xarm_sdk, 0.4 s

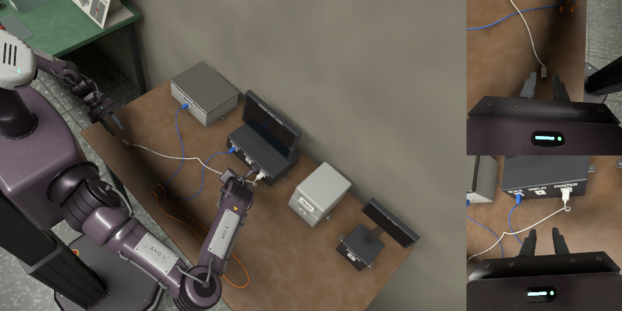R 526 -267 940, 49 36 -79, 18 -93 -31, 30. L 345 242 864, 10 -74 -67, -99 -14 0, 30. Base. Camera 37 -641 2069, 41 34 -85, 73 -68 8
right.set_servo_cartesian([525.6, -266.8, 939.7, -158.6, -31.5, -0.8])
right.set_gripper_position(230)
left.set_servo_cartesian([345.2, 242.2, 863.7, -179.7, -48.3, -82.4])
left.set_gripper_position(229)
base.move(0.0, 0.0, 0.0)

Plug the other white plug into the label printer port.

right.set_servo_cartesian([525.6, -266.7, 939.6, -158.6, -31.5, -0.8])
left.set_servo_cartesian([347.5, 221.4, 830.7, -180.2, -48.0, -79.1])
base.move(0.2, -0.1, 0.0)
